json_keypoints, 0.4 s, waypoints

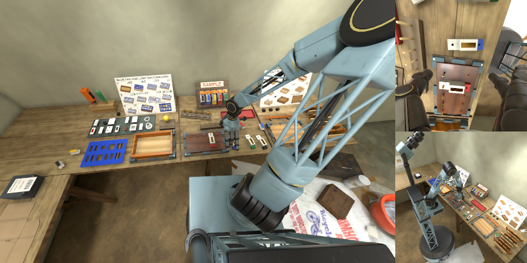R 481 -11 114, -1 1 -100, -99 -15 1, 131, tips 0 -78 176, 30 120 161, 0 76 178, -30 120 161. Base. Head -2 56. Camera 11 200 858, 56 -2 -83, -4 -100 0
{"arm": {"points": [482.5, -11.7, 234.3, 555.4, 0.4, 113.4, 406.5, -22.2, 115.2], "thumb": [0.0, -78.2, 175.9], "index": [30.3, 119.9, 161.2], "middle": [0.0, 75.7, 177.8], "ring": [-30.3, 119.9, 161.2]}, "base": [0.0, 0.0, 0.000], "head": [-0.039, 0.979]}

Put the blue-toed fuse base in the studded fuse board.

{"arm": {"points": [477.1, -72.4, 224.3, 550.5, -56.9, 103.8, 402.5, -88.7, 104.7], "thumb": [0.0, -78.7, 176.3], "index": [30.3, 123.0, 158.1], "middle": [0.0, 75.9, 177.6], "ring": [-30.3, 123.0, 158.1]}}
